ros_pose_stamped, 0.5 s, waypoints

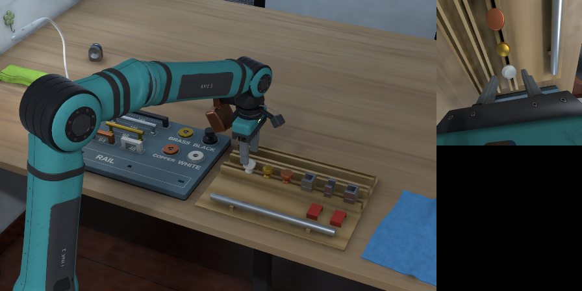R 655 -299 840, 0 0 -100, -99 16 0, 50. Camera -801 -661 1935, 78 24 -58, 28 -96 -2
pose: {position: {x: 0.6548, y: -0.2988, z: 0.8401}, orientation: {x: -0.647, y: 0.763, z: 0.000, w: 0.000}}
gripper: {position: 0.0504}

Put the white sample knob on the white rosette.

pose: {position: {x: 0.6555, y: -0.2989, z: 0.8080}, orientation: {x: -0.647, y: 0.763, z: 0.000, w: 0.000}}
